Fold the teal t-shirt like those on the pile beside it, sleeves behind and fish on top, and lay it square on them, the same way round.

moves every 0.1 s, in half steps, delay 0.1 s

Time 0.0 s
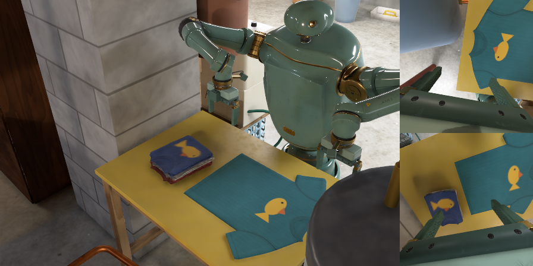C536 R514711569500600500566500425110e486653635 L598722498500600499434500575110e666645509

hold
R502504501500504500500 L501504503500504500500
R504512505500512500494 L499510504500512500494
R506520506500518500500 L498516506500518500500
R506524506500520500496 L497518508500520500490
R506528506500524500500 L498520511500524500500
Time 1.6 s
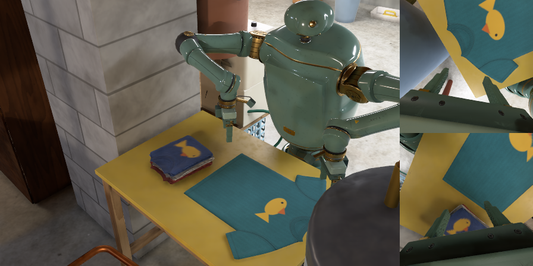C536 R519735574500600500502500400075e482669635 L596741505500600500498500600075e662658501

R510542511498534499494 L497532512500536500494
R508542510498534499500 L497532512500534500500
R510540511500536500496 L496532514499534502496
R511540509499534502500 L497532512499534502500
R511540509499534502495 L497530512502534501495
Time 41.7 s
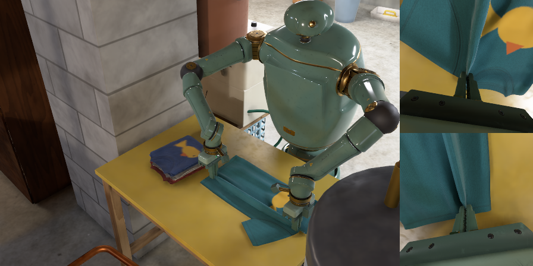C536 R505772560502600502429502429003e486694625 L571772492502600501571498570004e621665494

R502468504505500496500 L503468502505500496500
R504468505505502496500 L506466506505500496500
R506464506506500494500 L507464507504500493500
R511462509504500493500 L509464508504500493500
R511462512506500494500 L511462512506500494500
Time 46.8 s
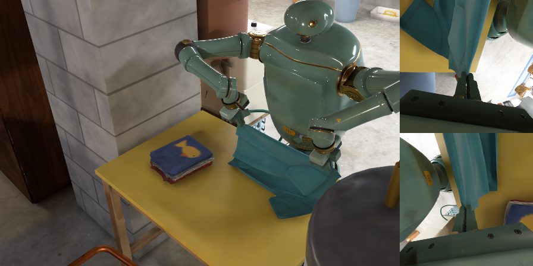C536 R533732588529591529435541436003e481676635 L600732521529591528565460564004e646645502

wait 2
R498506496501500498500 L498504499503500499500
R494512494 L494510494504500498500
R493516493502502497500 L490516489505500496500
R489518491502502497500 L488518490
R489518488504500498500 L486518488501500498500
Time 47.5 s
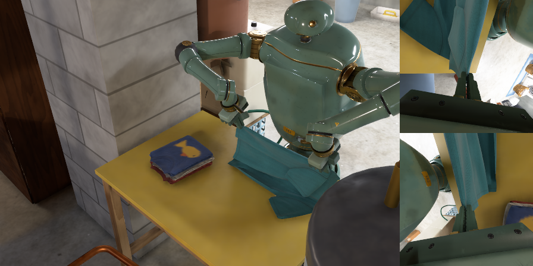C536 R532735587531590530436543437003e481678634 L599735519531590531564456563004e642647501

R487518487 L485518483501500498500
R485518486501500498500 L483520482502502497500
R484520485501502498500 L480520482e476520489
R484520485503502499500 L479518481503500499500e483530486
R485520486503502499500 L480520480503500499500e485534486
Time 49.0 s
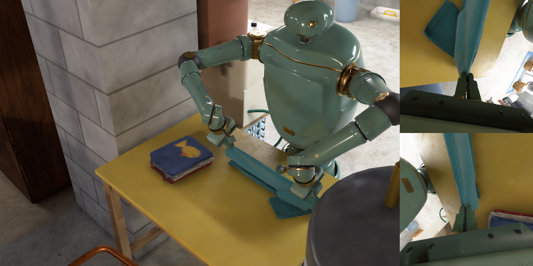C536 R522750577533588532435547440003e484685627 L586750506534588534565452560004e625660495

hold
R502500501
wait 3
L502498501
hold
hold
R498504499503500499500 L498506496
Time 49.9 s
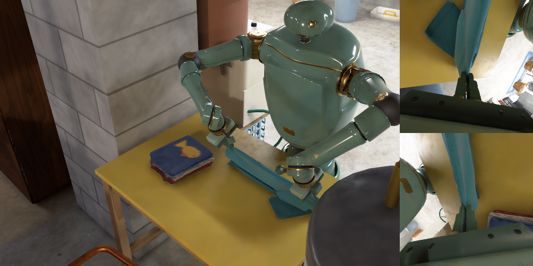C536 R522751577533589532435546440003e484685627 L585750506533588534565453560004e626660495

R495510497504502501500 L494512491
R494516494 L490518489499500502500
R493520493 L488520490
R491522492 L488522490
R489524491 L487524487500502500500
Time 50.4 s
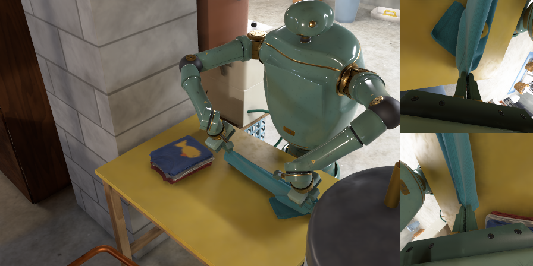C536 R520755575534588534435548441003e485687624 L583755503533588533565453560004e622664495

R489526491 L487526487e486530496
R488528490 L487528487e492536495
R484528487 L485528486e491534496
R484528485499500502500 L485526483
R480528482 L485526483497500501500
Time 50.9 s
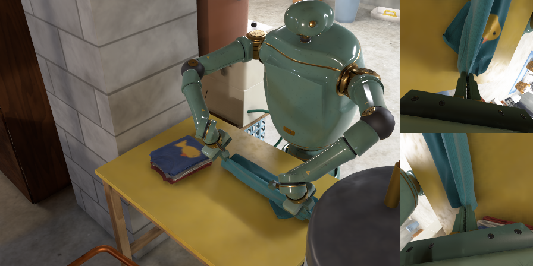C536 R517763571534588534435548441003e488691621 L579763499533588533565453559004e618672494

R478524479498500503500 L482524483496500502500
R477522477495498504500 L482522483496498502500
R477520480 L484522485496498502500
R479520481496500502500 L487522487
R480520482496500502500 L489520488498500503500e482508505
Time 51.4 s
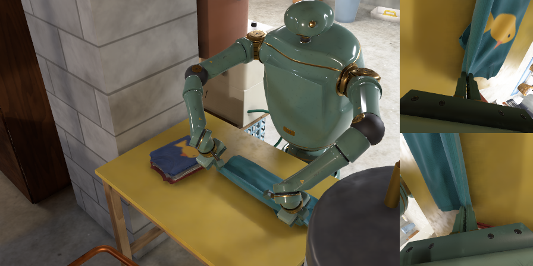C536 R511769566532589532434545439003e491694616 L574769495532589531565455561004e612677495

R485518486498498503500 L492518490495498504500e482500505
R489514491498498503500 L494514491e485500505
R494508494 L496508495e491500503
hold
R500500500 L500498500499500502500
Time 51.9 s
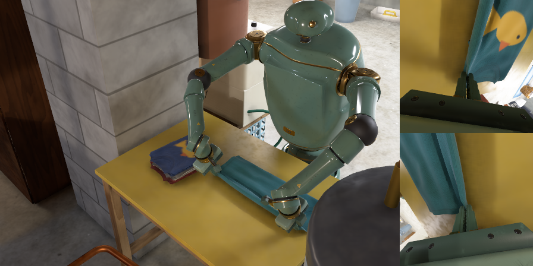C536 R508772563530590531434543438003e493696614 L572772493530591530566458563004e609677496

hold
hold
R500496500497500501511 L502498501500500500510
R501492498497500501521 L502494501500500500520
R499488497496500502500 L500490500497500501500
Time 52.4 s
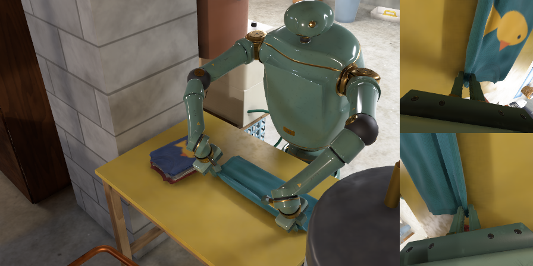C536 R508772563530591529434542438024e493696614 L572772493529591529566458563024e610677496

R498486496495500504504 L497488498495500504504
R493482496492500509500 L494482494492500509500
R493476496488500514504 L493474493490500512504e530478494
R494470494485500516500 L493470496485500516500
R496470495482500517500 L495470497482500517500
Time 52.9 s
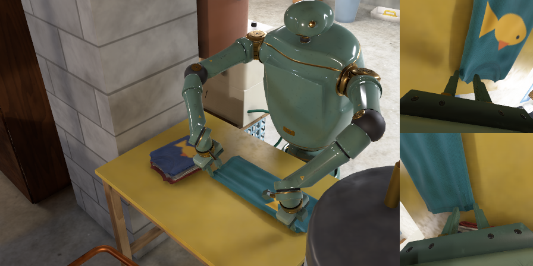C536 R506767561521596521431530434032e489691618 L571767491521595521569470566032e615671495

R498480496488500511500 L498480499488500511500
R500492500 L500492500
hold
hold
hold
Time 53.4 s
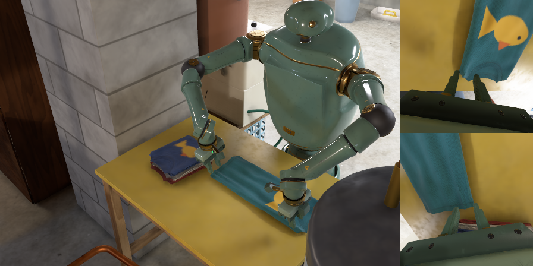C536 R506764561516597516429523433032e487689621 L571764491517597516570477567032e619668494

hold
hold
R502498501
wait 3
R501494498498506503503 L501488503498496503503
R502490497498514506505 L504476505494492506508
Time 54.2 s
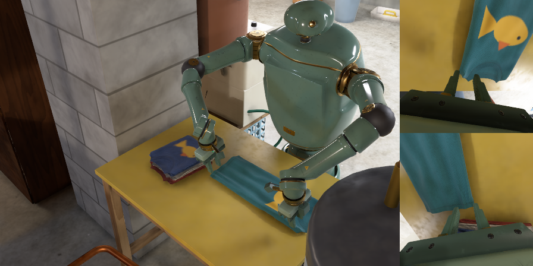C536 R506764561516598515428522434032e487689621 L571764491516597516570478568035e619667494

R503486495497520508500 L506470509492490504500
R507484493497522508504 L508470510492488504504
R508484491497524508500 L510472511493486503500
R508484491499526509504 L512472515495486504505
R510484492499528509500 L515472517495486504500
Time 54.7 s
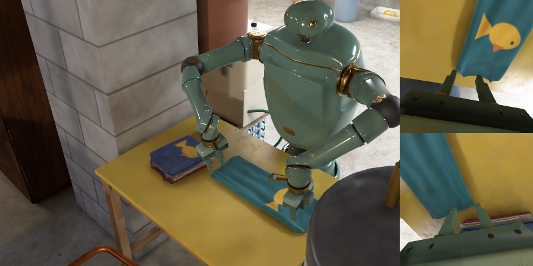C536 R508760559511599511414515451045e487687621 L573756494510599511562485577049e626660495

R511486490497530508504 L516474520492484504504
R512486489497532508500 L519476522493482503500
R513488487497534508505 L521476526493482503505
R514488485496534509500 L525478528495480504500
R516490487496534507504 L525482531495480504503
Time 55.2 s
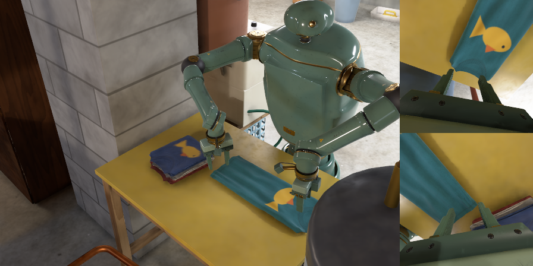C536 R511757555506600506403507478054e488686620 L578750500505600506549493587058e634653497

R517490485496536507500 L525486531496480502500
R519492486497536505504 L522488531496480502503
R517494485497534505500 L524490530496482502500
R516496487497532505503 L525492528496482502503
R515496488498532503500 L523494527497482501500
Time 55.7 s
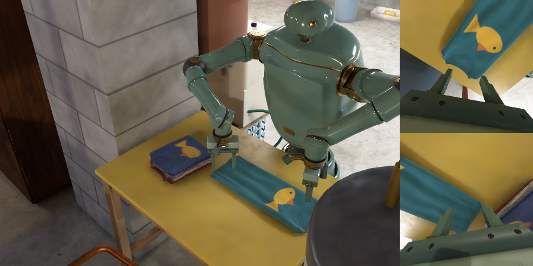C536 R515755551502600501401502510065e489687617 L584747508501600502532498595067e640647500

R517498489498530503503e509512487 L520494528499484502500
R515498488498528503500e509512489 L520496528499484502500
R514498490499526502500 L520496525499484502503
R511498490499524502500 L519496522497488501500
R510500492499520502500 L516498520499490502500
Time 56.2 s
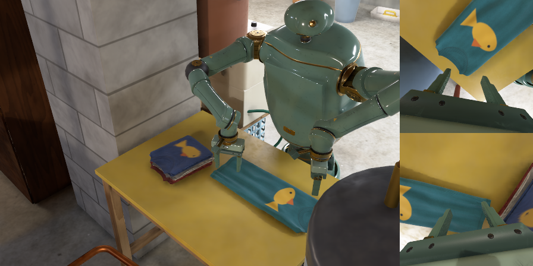C536 R519755548500600500406500535068e492689615 L590746514500600500518500598070e643644502

R506500494500512500500 L508500513500494500500
hold
R502498501
hold
L502498501
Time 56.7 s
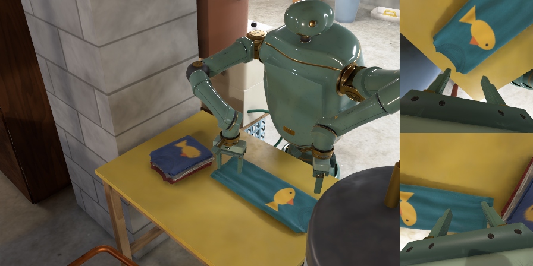C536 R520754548500600500409500540068e492689614 L591746516500600500516500599070e643644502

hold
L502498501500498500500
L505498496500496500500
L509496489499490502500
L514492483499484502500e531506504
L519490479498476503500e542506506
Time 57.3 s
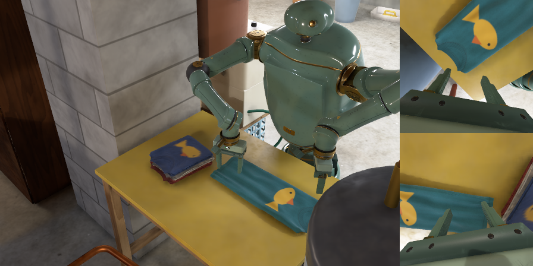C536 R520755548500600500408500540068e492689614 L592746514499600500509500600070e647644503

L524492475498470503500e549510506
L529492474498464503500e558516507
L532494473499460504500e563522510
L533496479504456505500e566526512
L532500485507454507500e568538513
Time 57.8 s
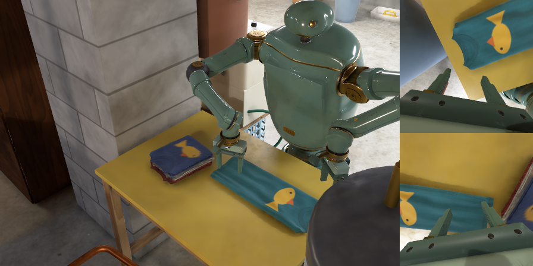C536 R520755548500600500408500540068e492689614 L600744507495600499475499597070e663649505

L526506493509452508500e569552512
L519514503513452509500e563566510
L509520515518454509500e552576508
L494524527521456509500e541586503
L480524537523462508500e527596499
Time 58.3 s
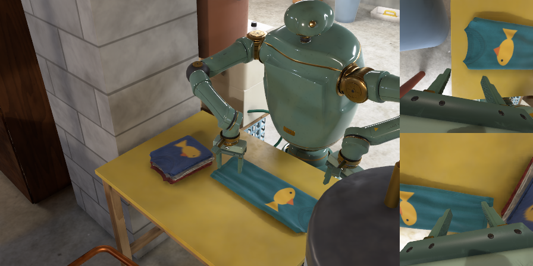C536 R520754548500600500408500540068e492689614 L603748509484598509437483576070e679667508

Re500498500 L467524547526468508500e512602493
L453522557527474506500
L440518566527482503500e467600481
L434512572523490501500e450590477
L428502573519496500500e434576473
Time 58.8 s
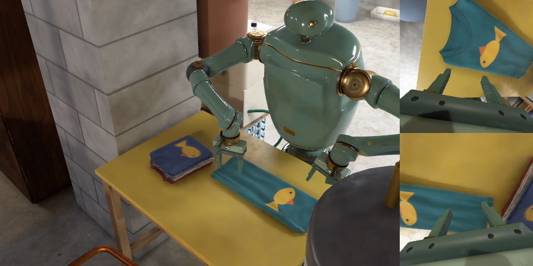C536 R520754548500600500408500540068e492689614 L590754524476593528424464555070e675693504

L432498575516500498500e420562472
L436494573511506495500e407546470
L443490565503510492500e399528472
L452488559497512491500e395510474
L460488553490512489500e396494477
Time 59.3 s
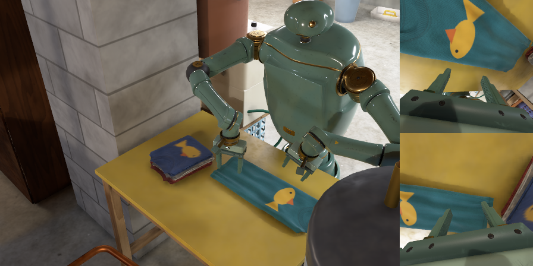C536 R520754548500600500408500540068e492689614 L574752542484592535425465557070e650704496

L467488543485512490500e399482482
L475490531481512490500e405472488
L483492522479510491500e415464492
L487492513477508492500e424460496
L489492505477506492500e433460499
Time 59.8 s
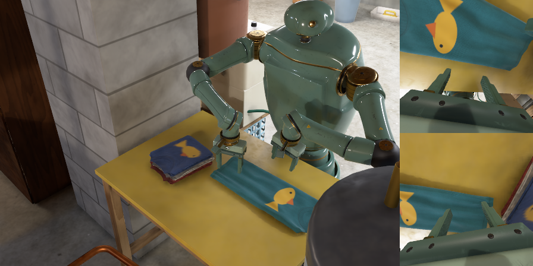C536 R520755548500600500408500540068e492689614 L567750550495598519429483568070e625697493

L492492502478506493500e444460502
L494494498481504497500e453462505
L496496495482502498500
L499496494487502498500
L499496497492502497500
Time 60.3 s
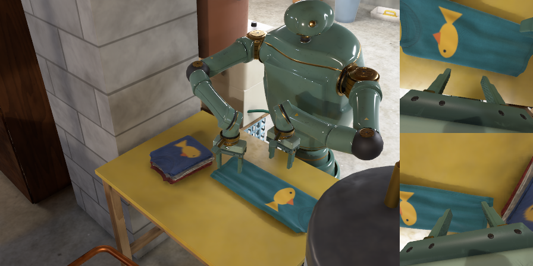C536 R520755548500600500408500540068e492689614 L565749549499600502430498572070e614688494

hold
L500498500498500499500
hold
hold
R508502496499504502500 L500506500
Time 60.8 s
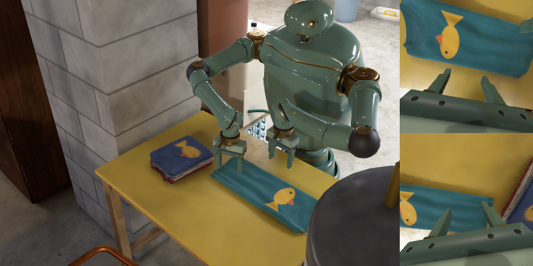C536 R520754548500600500408500540068e492689614 L565749549500600500431500572070e613687495

R516506487499508502500 L500510500
R522508481500510500500 L502514501
R524510478500512500500 L502516501
R526510474498514499500 L500518500
R529512471498514499500 L500518500
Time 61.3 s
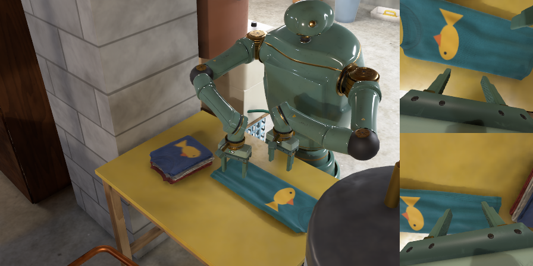C536 R525757542500600500413500549068e497691608 L565753549501600500431500572070e613690495

R531512470500516500500 L500520500499500502500
R531512470499516502500 L500522500
R531512470499516502500 L500522500
R531512470500516500500 L500520500
R531512470500514500500 L500520500
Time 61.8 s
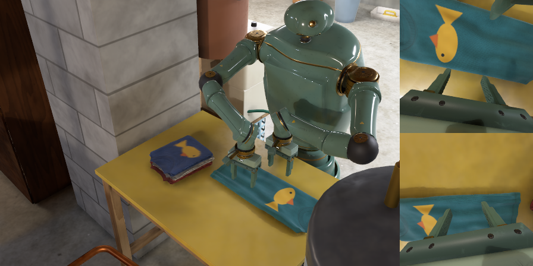C536 R533761534500600500421500561068e506694600 L565759548500600500431500572070e613694495

R530512472497514501500 L502520501
R529512474497514501500 L501518503
R525510476499514502500 L499516502
R521508478500510500500 L500514500
R518506483498508499500 L500510500
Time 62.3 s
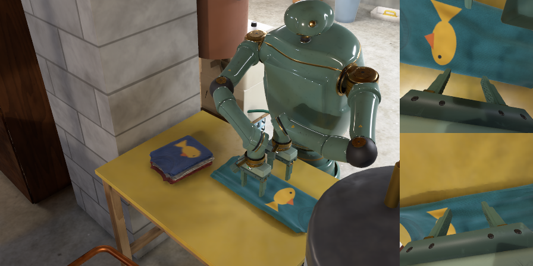C536 R540764527500600500429500571068e516697594 L565764548500600500431500572070e613698496

L500506500
R504500498499502502500
hold
hold
R499506502 L502506501
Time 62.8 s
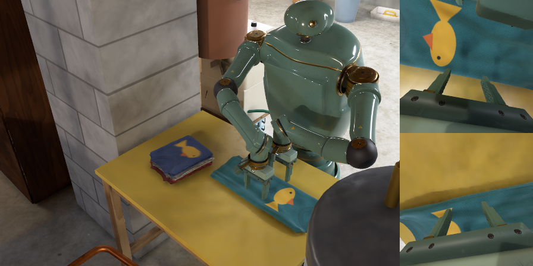C536 R542764526499600500431500572068e518697594 L565764548500600500431500572070e613699496

R499516502 L500514500
R500522500501500498500 L500522500502500501500
R501524498 L500524500
R500522500 L500522500
R501518503 L499518502
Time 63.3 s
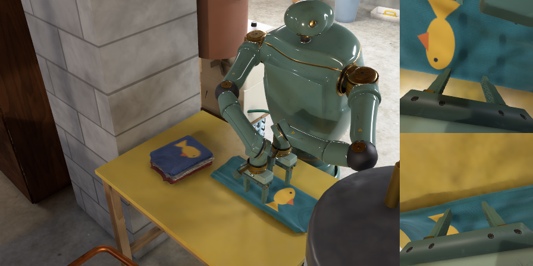C536 R542770526500600500431500572068e519701593 L565770548500600500431499572070e614702497

R499510502 L499510502
R500502500
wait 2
L502500501
R500502500 L502502501
R500504500 L502504501
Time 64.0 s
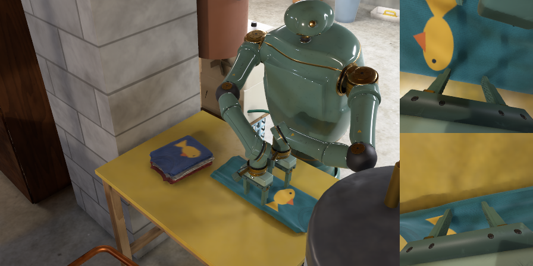C536 R542771526500600500431500572068e520702594 L565771548499600500431499572070e614704497

R502506501 L500504500
R502506501 L500504500
R502506501 L500504500
R500504500 L502504501
R500504500 L501504503
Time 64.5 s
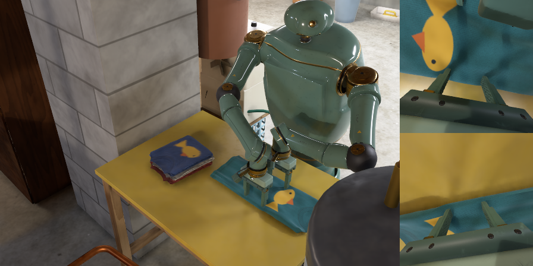C536 R542773526500600500431500572068e520703594 L565773548500600500431499572070e615704497

R502506501
R501506503 L500502500
R499506502 L502502501
R500506500 L502504501
hold
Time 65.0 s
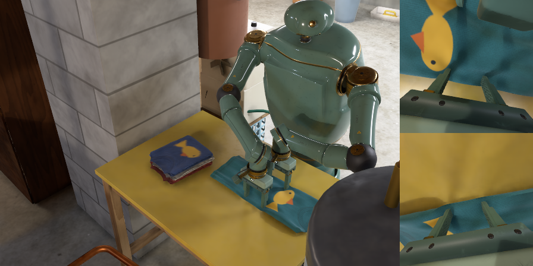C536 R542774526500600500431500572068e521703594 L565773548499600500431499572070e615705498

L500502500
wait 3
L500502500
L500504500
hold
R500506500
L500504500
R499504502500500500495 L500504500500500500493
hold
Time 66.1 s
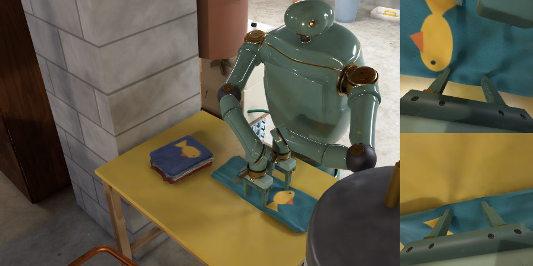C536 R542774526500600500431500572063e521703594 L565774548500600500431500572069e614705498

R500506500500500500497
L502504501
R500504500500500500495 L500504500500500500493
L500504500
R499506502500500500493 L500504500502500501492
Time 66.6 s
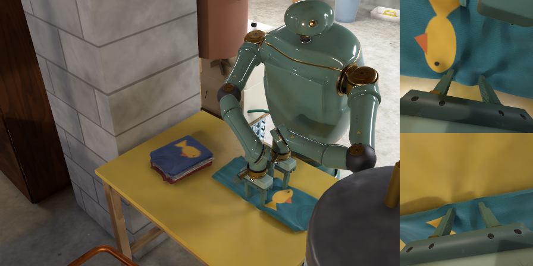C536 R542774526501600500431501572056e521703594 L565774548500600500431500572057e614705498

hold
R500504500500500500493 L500504500500500500493
L500506500
R500506500500500500497
L500504500
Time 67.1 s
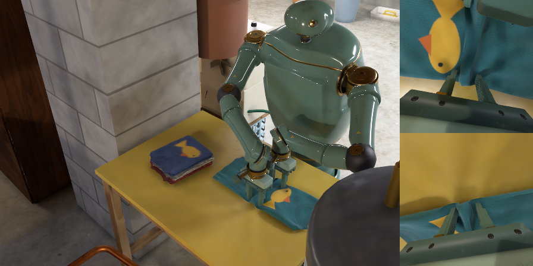C536 R542775526501600500431501572040e521703594 L565774548500600500431500572042e614705498

R499506502500500500495 L500504500502500501493
hold
R500506500502500501492 L500504500500500500492
hold
R500504500499500502493 L500506500500500500493
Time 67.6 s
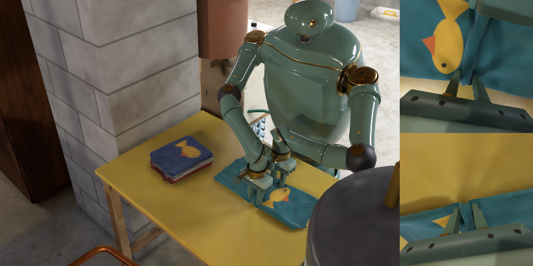C536 R542775526500600500430500572028e521703593 L565774548500600500431500572028e614705498

hold
R499506502500500500493 L500504500502500501493
hold
hold
hold
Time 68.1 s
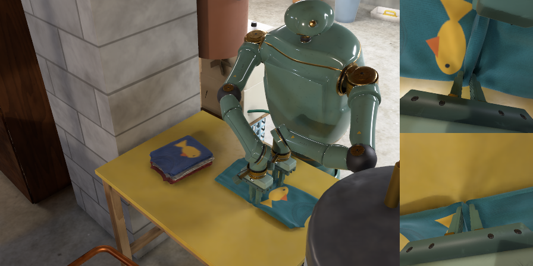C536 R542774526500600500430500572015e521703593 L565774548499600500431499572016e615705498

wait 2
R499506502500500500492 L500504500500498500492
R499506502500500500492 L500504500500498500492
R499506502500502500495 L500504500500500500494
R499506502500502500495 L500504500501500498495
hold
L500504500500500500500
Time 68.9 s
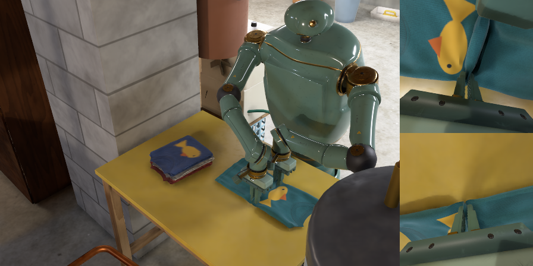C536 R542774526501600500431501572007e521703594 L565774548500600500430500572007e614705498

hold
hold
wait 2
R497494501502500501500 L502494501
R497480501 L502482501
R498470499 L500472500
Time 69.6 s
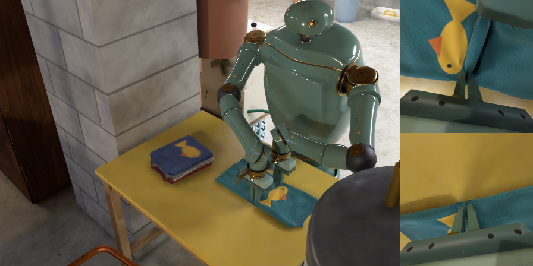C536 R542773526500600500431500572007e520702593 L565773548500600500431500572007e614704497

R500466500 L500466500
R500462500 L500462500
R499460502 L500460500
R499458502 L500458500
R499456502 L499456502
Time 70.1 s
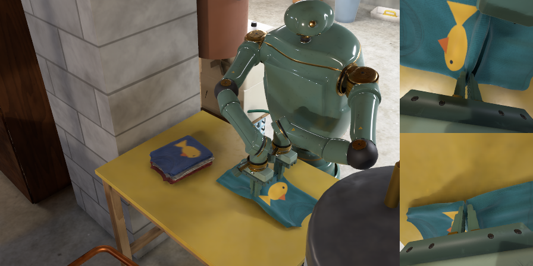C536 R541764526500600500431500572007e517696593 L565764548499600500431500572007e614697496

R500454500 L499456502
R500454500 L500454500
R500452500 L500452500
R500450500 L497452501
R500450500 L497452501
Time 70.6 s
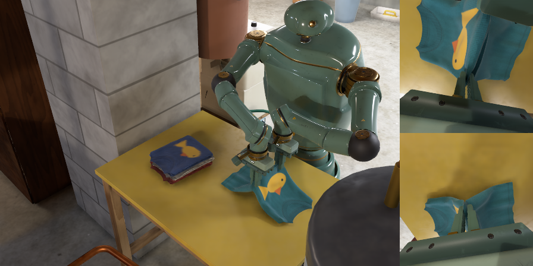C536 R541751526500600500431500572007e516688593 L565751548499600500431499572007e613688495

R497450501 L499450502
R497450501 L498450499501502498500
R496450502 L497450501
R494450501 L494450501
R493448503500502500500 L493450503e495468504
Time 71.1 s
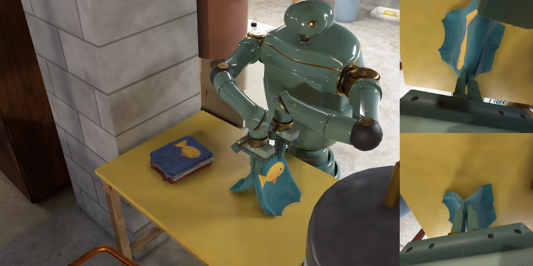C536 R540738526500600500431500572007e515680594 L564738548500600501431499573007e612677495

R491448503 L492450502500502500500e495470504
R491450503500502500500 L492450502e498468503
R488454504500504500500 L490452501500504500500
R488454504 L490454501
R487458506500504500500 L489458502498504499500
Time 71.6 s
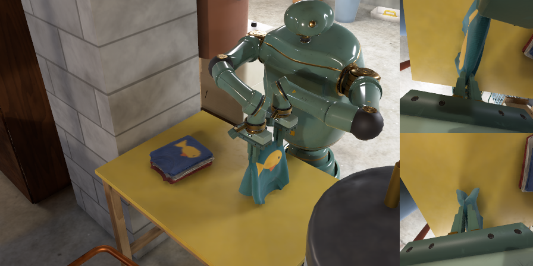C536 R537725527500600500432500574007e513672595 L561725548500600501433499574007e612669496

R487458506500506500500 L489460502498504499500
R483462508500506500500 L486464503500506500500
R482464510500508500500 L486466503500508500500
R479468510500508500500 L484468502500508500500
R476470511502508501500 L483470503500508500500
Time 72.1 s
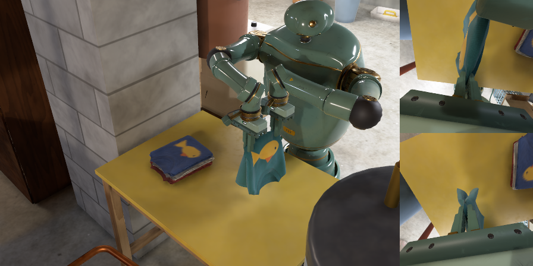C536 R533715528500600500436500577007e511666598 L558715549500600500437500578007e609662498

R479472510502508501500 L485472505500508500500
R482476510500508500500 L486476503500508500500
R488486507500506500500 L492486502
hold
hold
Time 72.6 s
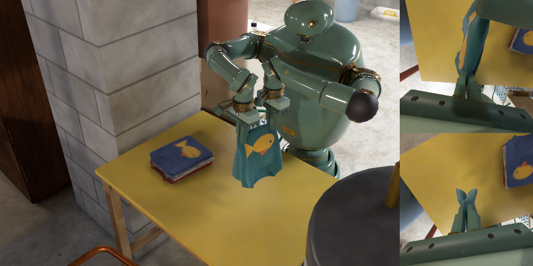C536 R528710530500600501441499581007e510663600 L554709549500600500441500581007e607659500

hold
hold
hold
hold
hold
